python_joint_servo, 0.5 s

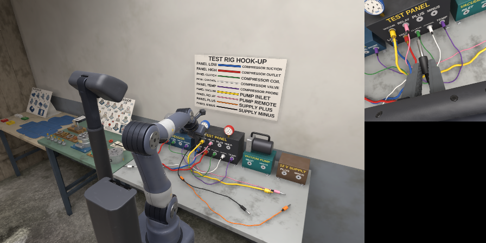R joints -7 -8 103 -11 46 17, 453 21 1092, 65 -5 -76, -8 -100 0, 13. Torso joints 410. Base. Camera -466 -441 1643, 77 49 -41, 52 -85 -3
arm.servo_j([-0.129, -0.140, 1.796, -0.189, 0.802, 0.298])
arm.gripper.move(0.013)
torso.move(0.410)
base.move(0.000, 0.000, 0.000)

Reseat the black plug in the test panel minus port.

arm.servo_j([0.003, 0.179, 1.731, -0.016, 0.660, 0.031])
arm.gripper.move(0.000)
